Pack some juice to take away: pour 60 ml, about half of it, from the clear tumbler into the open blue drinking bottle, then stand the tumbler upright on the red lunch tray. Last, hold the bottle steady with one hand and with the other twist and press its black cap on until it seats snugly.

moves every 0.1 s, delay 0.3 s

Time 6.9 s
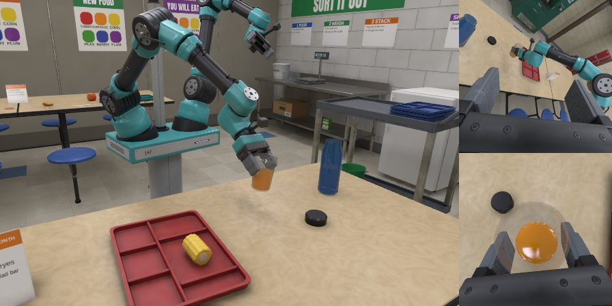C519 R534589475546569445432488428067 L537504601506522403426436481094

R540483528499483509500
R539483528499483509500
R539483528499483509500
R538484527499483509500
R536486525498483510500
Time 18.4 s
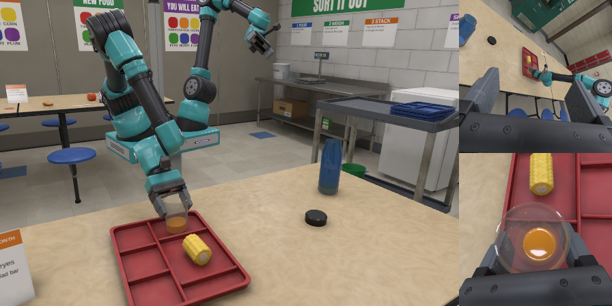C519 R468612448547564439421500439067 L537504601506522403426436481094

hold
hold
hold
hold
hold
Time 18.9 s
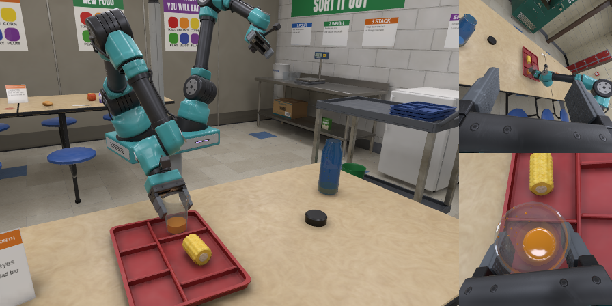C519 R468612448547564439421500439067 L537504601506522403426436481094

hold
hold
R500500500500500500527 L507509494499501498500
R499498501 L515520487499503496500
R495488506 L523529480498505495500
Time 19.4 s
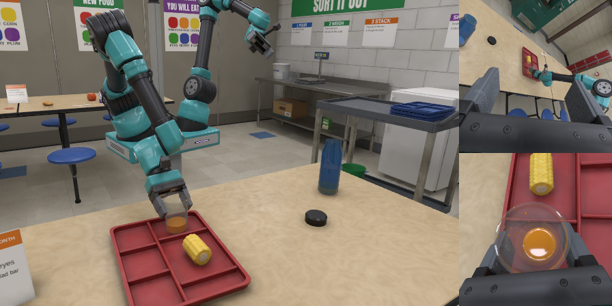C519 R468612448547564439421500439067 L537504601506522403426436481094

R492476513 L526533477497505493500
R497468518500499500500 L529537475497505493500
R507465519500498500500 L529537475497505492500
R527475515501497501500 L529538475497506492500
R544489510501497501500 L528537475498506493500
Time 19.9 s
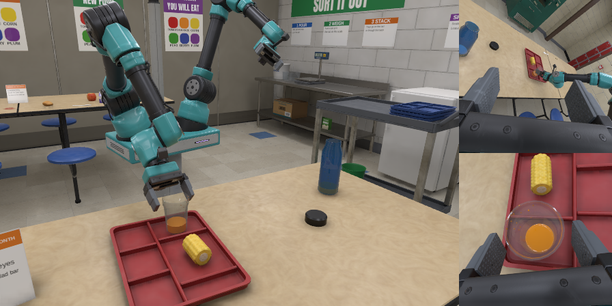C519 R466603452547564439421500439094 L549520590500518402418443489094

R554498507502496501500 L530538475498505493500
R554500506502496501500 L529537475497505492500
R554503507501496501500 L529538475497505493500
R554505507501496501500 L529538475497505493500
R552505507501496501500 L528536476498505493500
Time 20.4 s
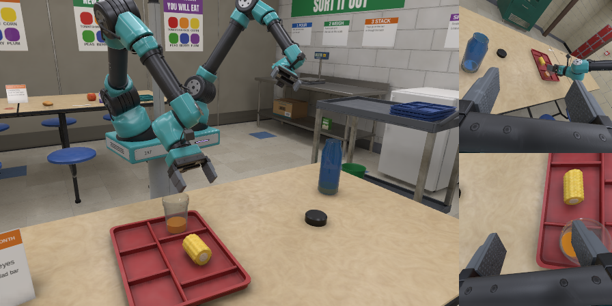C519 R488596458549566443425500434094 L565540577492514401410456501094

R552506507501496501500 L528537475498505492500
R552506507501495501500 L528537475497505492500
R553506506502495501500 L529538475497506493500
R552506506502496501500 L529537476498506493500
R551507506501496500500 L529538475498505493500
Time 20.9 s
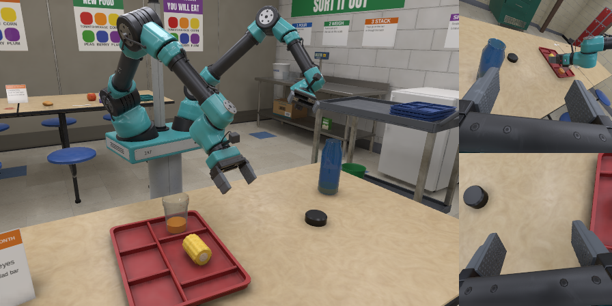C519 R518599462551568448430499429094 L581561563483511402406469513094

R553507506501496500500 L529539475497505493500
R551507506501496501500 L526538475497505492500
R551511504501496501500 L523540473497505492500
R547514503501496500500 L518540471497505492500
R537515501501496500500 L510540470498505492500
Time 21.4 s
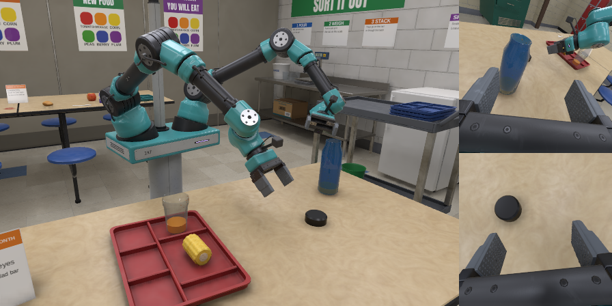C519 R546603466553571453435499424094 L596582549473509404405483525094

R527513499501497500500 L502539471498505493500
R514509499 L496533474498504494500
L494525480498503495500
R499499499 L496512490
hold
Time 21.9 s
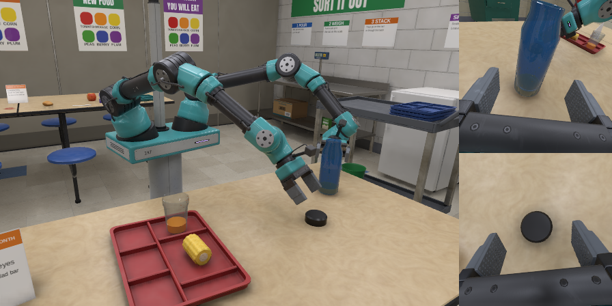C519 R564609467555572458439500421094 L600603534465509407406498535094

hold
L500499500
hold
hold
R505512497 L496503490
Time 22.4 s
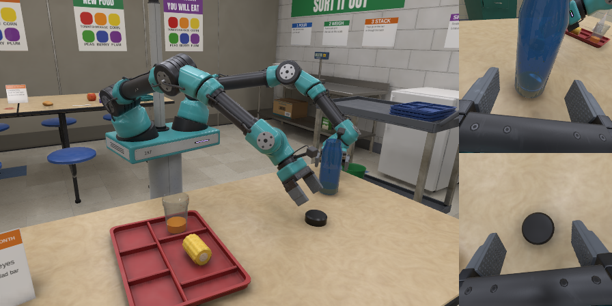C519 R564609467555572458439500421094 L599606532464508407407500536094

R509524493 L493505479
R510529492500500501500 L490506473
R510524492 L490505473
R509521493 L490505474
R507516494 L491503476
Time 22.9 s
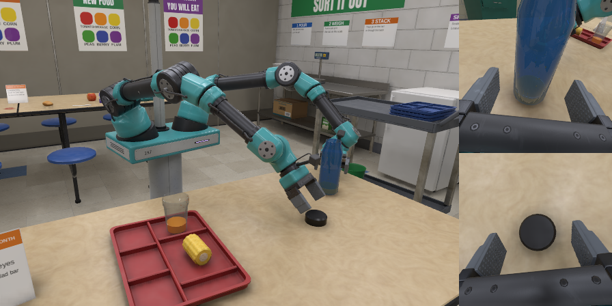C519 R567617464555572458439500421094 L596608524464509407407500536094

R504507497 L493502481
L493501484
R500499500 L496501491
hold
R500500500
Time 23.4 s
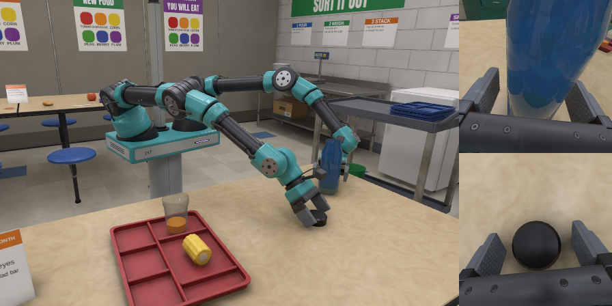C519 R570624462555572458439500421094 L592610512464509407407500536094

R500500500500500500460 L500500500500500500460
R500500500500500500460 L500500500500500500460
R500500500500500500460 L500500500500500500460
R500500500500500500460 L500500500500500500460
R500500500500500500460 L500500500500500500460
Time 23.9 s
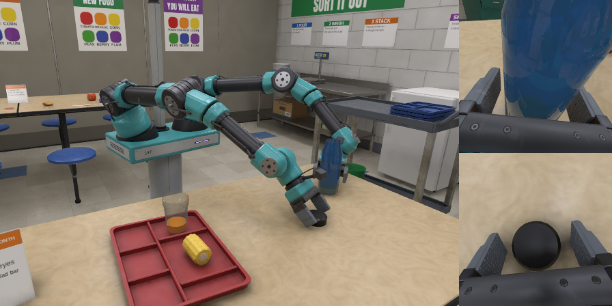C519 R570624462555572458439500421083 L592610512464509407407500536082

R500500500500500500460 L500500500500500500490
R500500500500500500490 L500500500500500500490
R500500500500500500490 L500500500500500500490
R500500500500500500490
hold
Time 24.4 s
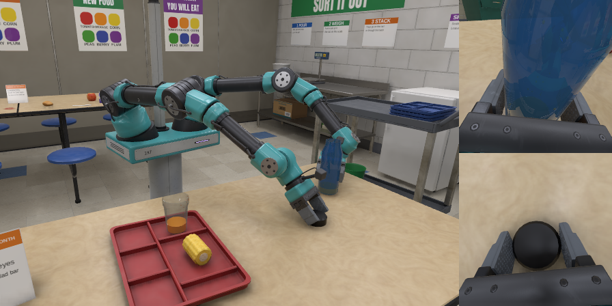C519 R570624462555572458439500421063 L592610512464509407407500536068

hold
hold
hold
R501487503
R503473507
